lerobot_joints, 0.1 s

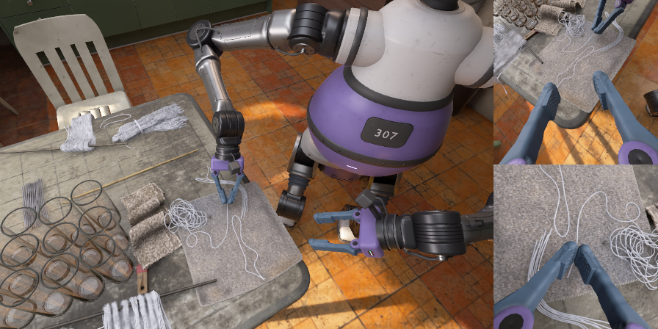R joints -35 68 9 130 -137 46 26, 392 -374 48, 59 16 -79, 26 -97 0, 0. L joints 52 7 -53 88 77 -66 146, 480 -133 176, -3 -82 -57, -100 3 0, 45. Torso joints 143. Camera 757 -228 725, -59 -15 -80, -27 96 2
{"right_j1.pos": -35.3, "right_j2.pos": 67.9, "right_j3.pos": 9.3, "right_j4.pos": 129.9, "right_j5.pos": -137.5, "right_j6.pos": 46.4, "right_j7.pos": 25.6, "right_grip.pos": 0, "left_j1.pos": 51.6, "left_j2.pos": 7.5, "left_j3.pos": -53.0, "left_j4.pos": 87.9, "left_j5.pos": 76.6, "left_j6.pos": -65.7, "left_j7.pos": 145.9, "left_grip.pos": 45, "t1.pos": 143.5}

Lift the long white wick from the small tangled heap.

{"right_j1.pos": -35.3, "right_j2.pos": 67.9, "right_j3.pos": 9.4, "right_j4.pos": 129.9, "right_j5.pos": -137.5, "right_j6.pos": 46.3, "right_j7.pos": 25.7, "right_grip.pos": 3, "left_j1.pos": 51.6, "left_j2.pos": 7.5, "left_j3.pos": -53.0, "left_j4.pos": 87.9, "left_j5.pos": 76.6, "left_j6.pos": -65.7, "left_j7.pos": 145.9, "left_grip.pos": 45, "t1.pos": 143.5}
